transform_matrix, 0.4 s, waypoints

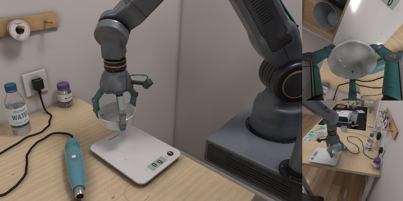R 399 334 93, 1 0 -100, 0 100 0, 95, tips 0 -55 147, 47 26 147, -50 29 147. Camera -124 766 500, 59 -66 -47, -74 -67 1
matrix: -1.000 0.001 0.006 0.399 0.001 1.000 -0.001 0.334 -0.006 -0.001 -1.000 0.093; gripper: 0.095; thumb: 0.000 -0.055 0.147; index: 0.047 0.026 0.147; middle: -0.050 0.029 0.147

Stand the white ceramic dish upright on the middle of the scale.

matrix: -1.000 0.001 0.000 0.319 0.001 1.000 -0.001 0.345 0.000 -0.001 -1.000 0.066; gripper: 0.080; thumb: 0.000 -0.047 0.146; index: 0.032 0.021 0.146; middle: -0.034 0.019 0.146
